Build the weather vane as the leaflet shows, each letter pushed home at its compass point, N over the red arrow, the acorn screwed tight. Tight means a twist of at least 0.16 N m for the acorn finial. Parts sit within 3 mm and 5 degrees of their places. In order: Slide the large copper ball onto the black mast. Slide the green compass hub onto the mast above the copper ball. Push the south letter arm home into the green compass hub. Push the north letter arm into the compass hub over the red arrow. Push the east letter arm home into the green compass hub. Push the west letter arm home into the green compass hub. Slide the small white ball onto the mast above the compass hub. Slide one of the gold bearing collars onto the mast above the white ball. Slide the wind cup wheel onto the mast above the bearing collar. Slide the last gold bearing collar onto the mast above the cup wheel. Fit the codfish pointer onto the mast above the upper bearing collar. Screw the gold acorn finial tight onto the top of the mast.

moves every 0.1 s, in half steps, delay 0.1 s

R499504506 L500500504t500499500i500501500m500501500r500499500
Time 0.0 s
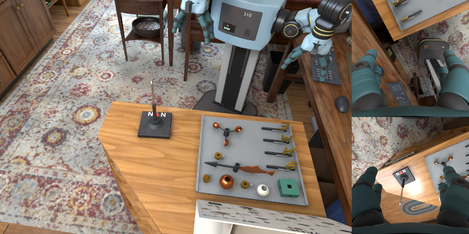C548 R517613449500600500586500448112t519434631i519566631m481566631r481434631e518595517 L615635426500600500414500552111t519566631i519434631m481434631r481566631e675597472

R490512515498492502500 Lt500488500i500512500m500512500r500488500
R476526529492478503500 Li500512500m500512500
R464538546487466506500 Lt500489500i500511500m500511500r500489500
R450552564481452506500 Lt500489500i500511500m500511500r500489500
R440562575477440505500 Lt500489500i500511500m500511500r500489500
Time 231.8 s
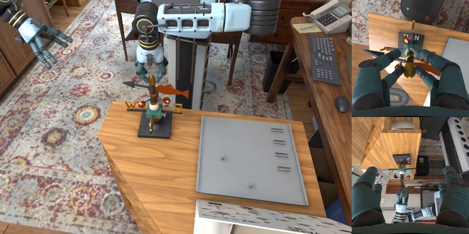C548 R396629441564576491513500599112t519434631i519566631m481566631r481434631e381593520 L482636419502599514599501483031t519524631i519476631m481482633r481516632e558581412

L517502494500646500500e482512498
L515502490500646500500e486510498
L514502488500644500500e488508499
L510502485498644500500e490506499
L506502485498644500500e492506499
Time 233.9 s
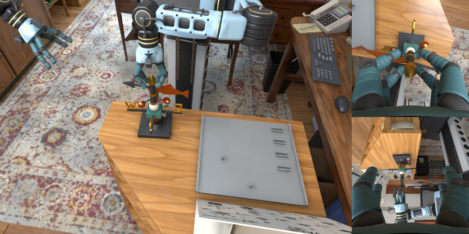C548 R396629441564576492513500599112t519434631i519566631m481566631r481434631e381593520 L481636410501599486400500495031t519524631i519476631m481483633r481517632e558587410

L504502502t500505500i500495500m500496499r500504499
Lt500503500i500497500m500496499r500504499
Lt500499500i500499500
Lt500499500i500501500m500491499r500507499
Lm500494499
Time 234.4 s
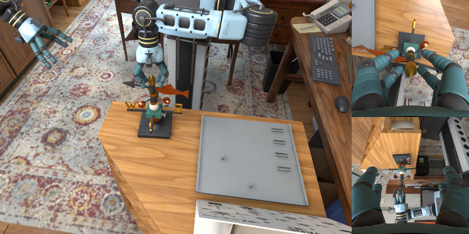C548 R396629441564576491513500599112t519434631i519566631m481566631r481434631e381593520 L482636410501599486400500495037t519526631i519473631m481478632r481522632e558587410

Lm500496499r500504499
Lm500500499r500501500
L506502503500486500500
L508502503500460500500
L512502503500430500500e492488503
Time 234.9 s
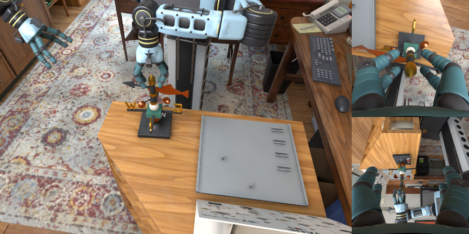C548 R396629441564576491513500599112t519434631i519566631m481566631r481434631e381593520 L482636410501599486400500493036t519526631i519474631m481473631r481527631e558587410

L515500506500404500500e492486503
L517500508498388500500e487482504
L517502512500380500500
L514502514500382500500
L512502516500386500500
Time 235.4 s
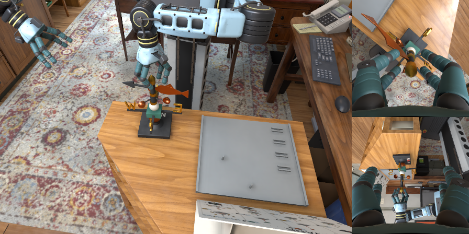C548 R396629441564576491513500599112t519434631i519566631m481566631r481434631e381593520 L484636411509599489424500435036t519526631i519474631m481473631r481527631e556585411

L508502513500410500500
L507502509500444500500
L505502505500474500500
hold
hold
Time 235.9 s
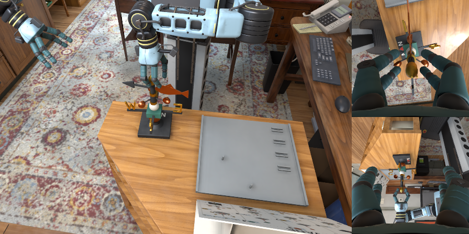C548 R396629441564576491513500599112t519434631i519566631m481566631r481434631e381593520 L486636413513599496471500404036t519526631i519474631m481473631r481527631e555585411

hold
Lm500508500r500493500
Lm500509500r500491500
Lm500509500r500491500
Lm500509500r500491500
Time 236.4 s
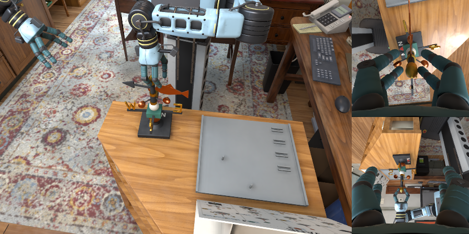C548 R396629441564576491513500599112t519434631i519566631m481566631r481434631e381593520 L486636413513599496471500404036t519526631i519474631m481480631r481522631e555585411

Lm500510499r500491499
Lm500510499r500490499
Lm500511497r500489498
hold
L502502500m500510497
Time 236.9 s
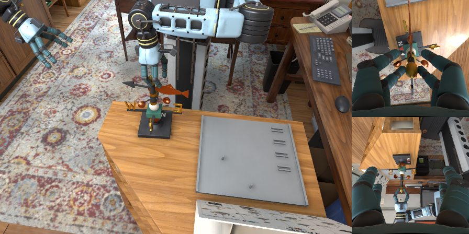C548 R396629441564576491513500599112t519434631i519566631m481566631r481434631e381593520 L486636413513599496471500404036t519526631i519474631m481484632r481520633e555585411

hold
hold
L502502498500526500500e498492502
L500502496500552500500
L497502492500582500500
L493502491500598500500
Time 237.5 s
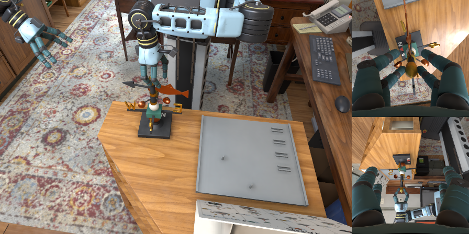C548 R396629441564576491513500599112t519434631i519566631m481566631r481434631e381593520 L485636413512599494456500410036t519526631i519474631m481484632r481520633e555585411

L491504491500610500500e506504499
L489504493498612500500e508504499
L489502495498610500500e508502499
L488502497498600500500e508504499
L492502499500570500500e506504499
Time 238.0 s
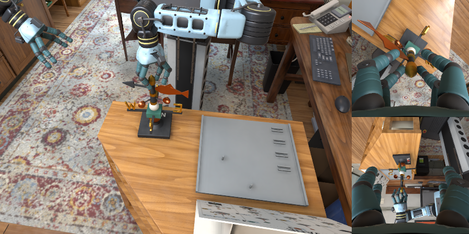C548 R396629441564576491513500599112t519434631i519566631m481566631r481434631e381593520 L483636410506599487409500458036t519526631i519474631m481484633r481520633e556586411

Le504498500
L500502502500516500500
hold
hold
hold
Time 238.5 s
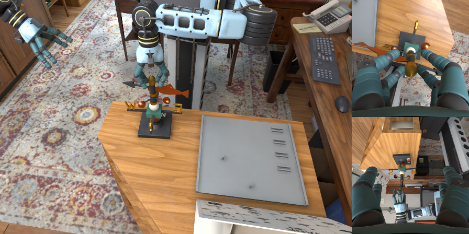C548 R396629441564576491513500599112t519434631i519566631m481566631r481434631e381593520 L482636410502599486401500488036t519526631i519474631m481483633r481519633e557586411

L502502502500498502500
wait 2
Lm500506499r500495499
Lm500501500r500501500
Lt500502500i500498500m500498500r500502500
Lt500499500i500501500
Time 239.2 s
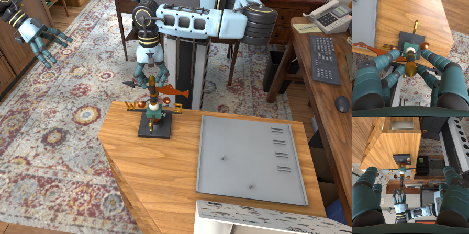C548 R396629441564576491513500599112t519434631i519566631m481566631r481434631e381593520 L482636410501599486401500488036t519526631i519474631m481482633r481520633e557586411

Lt500497500i500503500
hold
hold
hold
L506500503498482500500
L509498505496452500500
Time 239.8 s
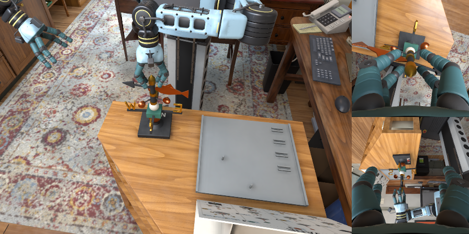C548 R396629441564576491513500599112t519434631i519566631m481566631r481434631e381593520 L482636410501599486401500487031t519524631i519476631m481481633r481521633e557586411

L511496509492418497500
L512498514491388495500m500493499r500507499
L510498517491370493500t500501500i500499500r500505498e459480509
L508500517491360491500m500495498r500503498e454480511
L504500517491356489500r500500499e454472514
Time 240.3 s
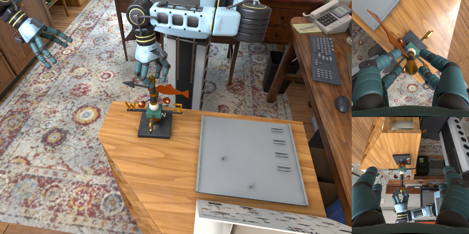C548 R396629441564576491513500599112t519434631i519566631m481566631r481434631e381593520 L484636412514598486429500429031t519524631i519476631m481476632r481526632e553585411

L502502514494356487500m500500499e456470517
L498502514497356488500r500499500e460474515
L497500512500356486500e472488511
L495500507504354486500e483500504
L495502505505354489500e498506498
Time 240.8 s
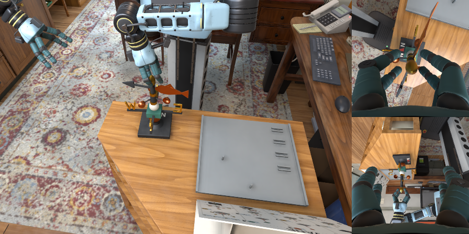C548 R396629441564576491513500599112t519434631i519566631m481566631r481434631e381593520 L483635415528595510533500406033t519524631i519475631m481475631r481525631e545580414

L496504501507356489500
L496502500509356491500e533504492
L496502498513356494500
L499502496513356496500
L500502496514356500500
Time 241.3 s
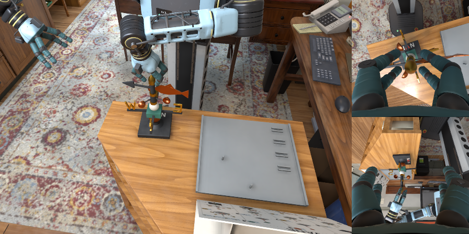C548 R396629441564576491513500599112t519434631i519566631m481566631r481434631e381593520 L482636416511593536595500469033t519525631i519475631m481475631r481525631e549582413

L504504497514356502500
L506504497513356506500e614494506
L508502497513356508500
L510502499511356511500
L510502503510356513500e602460539
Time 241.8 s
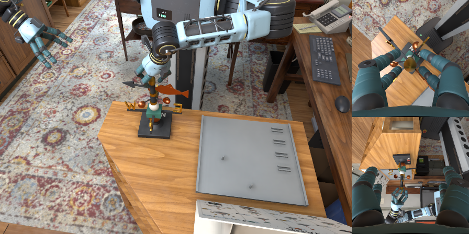C548 R396629441564576491513500599112t519434631i519566631m481566631r481434631e381593520 L481636414466589531569501572033t519525631i519475631m481475631r481525631e574581413

L509502505508358515500
L509502509506366515500
L507500509504394515500
L505500509503434510500
hold
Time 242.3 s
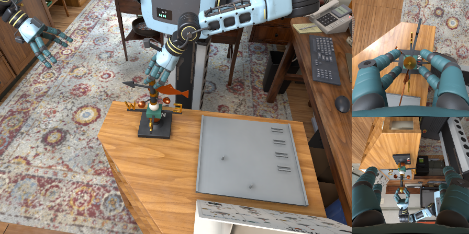C548 R396629442564576491513500599112t519434631i519566631m481566631r481434631e381593520 L482636414446584497496501600033t519525631i519475631m481475631r481525631e585571421

hold
L502502500
hold
L502502502t500496500i500504500m500505500r500494500
L502504502
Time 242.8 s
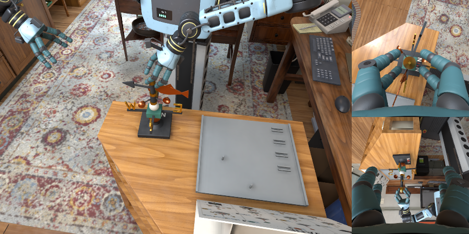C548 R396629441564576492513500599112t519434631i519566631m481566631r481434631e381593520 L482636414445584493488500599033t519524631i519475631m481475631r481524631e585569422

L502508502t500496500i500504500m500505500r500494499
L502510500t500496500i500504500m500505500r500494499
L504510500t500496500i500504500m500505500r500495500
L504510500t500496500i500504500m500505500r500496500
L504508502t500496500i500504500m500505500r500496500
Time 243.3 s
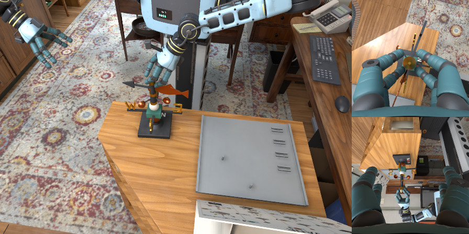C548 R396629441564576491513500599112t519434631i519566631m481566631r481434631e381593520 L482638414445584493488500599020t519518631i519482631m481483631r481516631e585569422

Lt500496500i500504500m500505500r500495500
L502504502t500496500i500504500m500505500
Lt500496500i500504500m500505500r500496500
Lt500496500i500504500m500505500r500495500
Lt500496501i500504501m500506500r500501500
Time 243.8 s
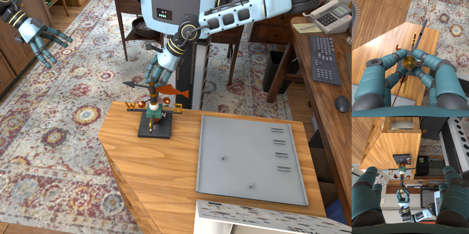C548 R396629441564576491513500599112t519434631i519566631m481566631r481434631e381593520 L482638414446584493488500599008t519511631i519487631m481488632r481511631e585569422

L502502502500504500500t500496500i500504500m500507499r500501499
L502502500500524500500t500495500i500499500m500507499r500501500
L500504500500548500500t500495498i500508497m500510496r500490497
L500504498500574500500t500486492i500523487m500524486r500476488
L498504498500590500500t499478486i500535477m500535474r500466477e488562468
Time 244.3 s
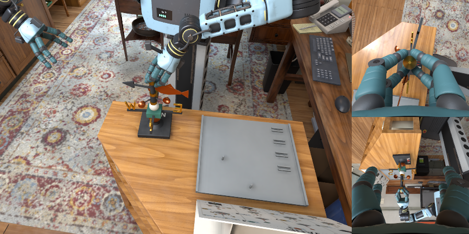C548 R396629441564576491513500599112t519434631i519566631m481566631r481434631e381593520 L482638414446584501503500600001t519507631i519490631m481492632r481508630e585572421

L498502498500602500500t499477484i500537473m500537471r500466474
L498500500500606502500t499478486i500535475m500532475r500470477
L498500500501608504500
L496500500503608504500t498480487e417534472
L496500501503608504500
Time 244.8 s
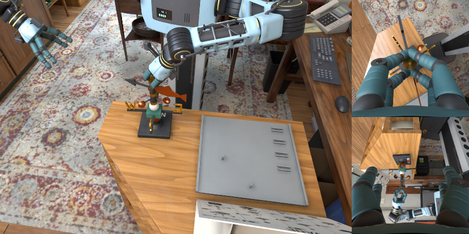C548 R396629441564576491513500599112t519434631i519566631m481566631r481434631e381593520 L482639414461585535567500574000t521501628i519495630m481497629r481503628e579584414

L494500501503608504500
L494500503503604504500
L493500505504594502500i500534474r500466475e398510498
L495500505504566502500m500528478r500464473
L499500506t496485490m500525480r500462472
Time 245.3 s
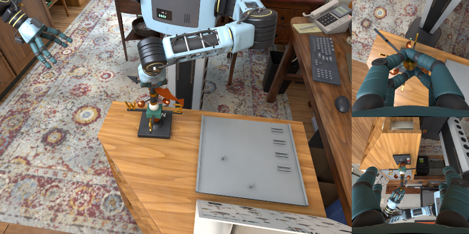C548 R396629441564576492513500599112t519434631i519566631m481566631r481434631e381593520 L481639414494585553599499513000t522498626i519495630m481503626r481509631e559588410

L501500506502516502500
L501500506
hold
Li500535473
Lt497488492i500531477m500520485r500466476
Lt498504500i500511491m500500498r500486491
Lt498525504i500485499m500473505r500513499
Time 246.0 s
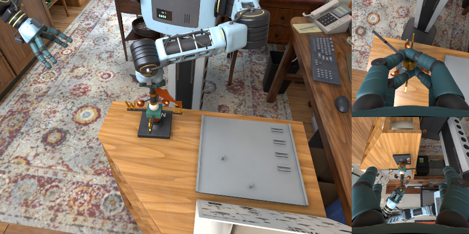C548 R396629441564576492513500599112t519434631i519566631m481566631r481434631e381593521 L481639414499584555600499504000t523498626i519492631m481504625r481510631e554588410

Lt497530505i500476499m500466506r500523500
Lt498529504i500476501m500464507r500527501
L498496504t498517502m500463508r500532503
Lt498508500i500493500m500456507r500538504
Lt499502500i500498500m500450506r500543504
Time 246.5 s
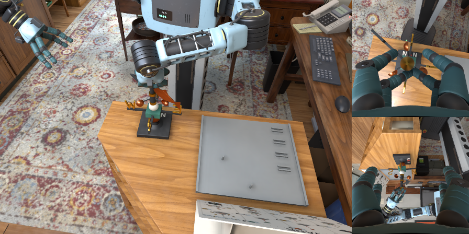C548 R396629441564577492513500599112t519434631i519566631m481566631r481434631e381593520 L482639414500583555600498503048t519532631i519468631m481498624r481509624e554589410

Lm500444504r500549504
Lm500439502r500554503
Lm500435499r500558502
L493498507m500434498r500563501
Lm500434497r500564498
